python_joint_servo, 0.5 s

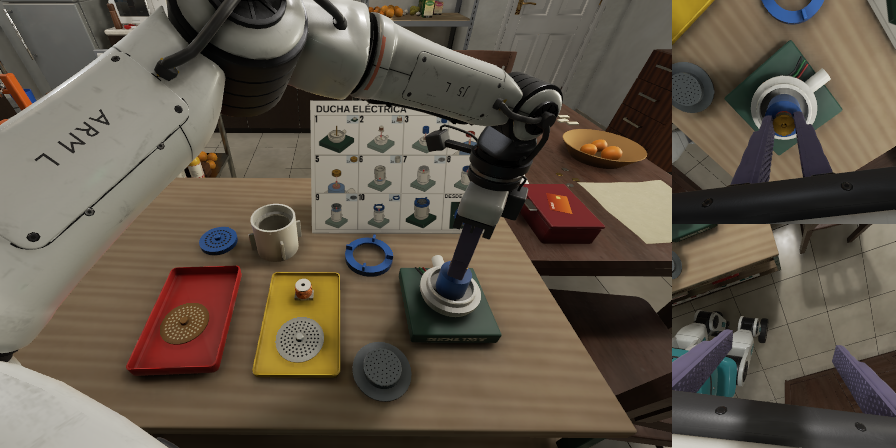R joints 8 137 24 105 -35 101 -152, 301 -322 403, 0 0 -100, 0 -100 0, 128. L joints 113 -2 -128 61 -49 72 133, 545 12 124, 0 0 -100, 100 -7 0, 26. Torso joints 372. Base. Head 27 41. Camera 145 38 510, 67 34 -65, 45 -89 0
right.servo_j([0.131, 2.387, 0.412, 1.832, -0.619, 1.764, -2.655])
right.gripper.move(0.128)
left.servo_j([1.964, -0.028, -2.230, 1.061, -0.861, 1.251, 2.329])
left.gripper.move(0.026)
torso.move(0.372)
base.move(0.000, 0.000, 0.000)
head.move(0.470, 0.714)

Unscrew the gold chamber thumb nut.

left.servo_j([1.955, -0.022, -2.211, 1.059, -0.884, 1.259, 2.216])
left.gripper.move(0.038)
